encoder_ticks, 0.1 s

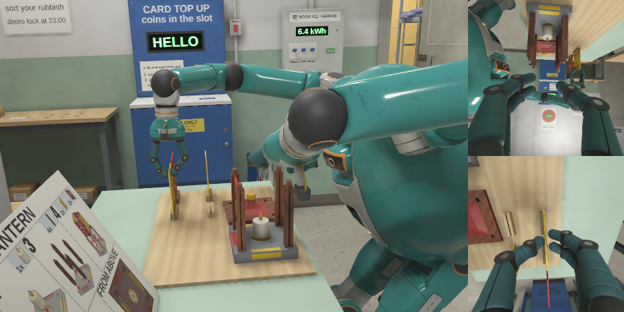R joints 120 46 -80 76 99 -89 56, 590 -80 139, 2 0 -100, 100 0 2, 6, tips 0 -11 146, 12 12 147, -12 12 147. L joints 93 123 -73 113 -9 72 -2, 372 293 259, 2 -87 -49, 100 2 0, 31, tips 0 25 145, 12 -24 147, -12 -24 147. Torso joints 388. Base. Camera 512 952 464, -9 -96 -27, -99 10 -3
3411,2570,1141,2913,3174,1031,2690,6,0,-11,146,12,12,147,-12,12,147,3103,3445,1217,3338,1943,2866,2025,31,0,25,145,12,-24,147,-12,-24,147,388,0,0,2048

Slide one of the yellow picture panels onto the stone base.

3419,2572,1127,2913,3183,1039,2687,0,0,-6,146,12,7,147,-12,7,147,3104,3445,1218,3337,1943,2866,2025,31,0,24,145,12,-24,147,-12,-24,147,388,0,0,2048
